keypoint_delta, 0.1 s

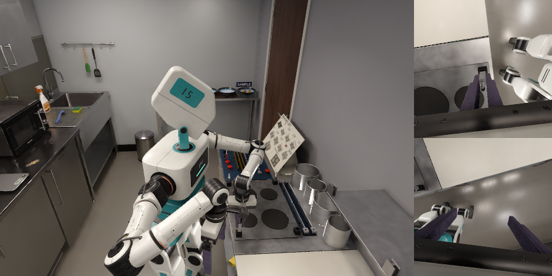R 22 736 565, 0 100 0, -35 0 -94, 128. L 154 963 896, -1 100 0, -100 -1 -5, 15. Base. Camera 1046, 0 47 88, 100 1 0

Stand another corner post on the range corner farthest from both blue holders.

L499505500515500501485500499 B500500500
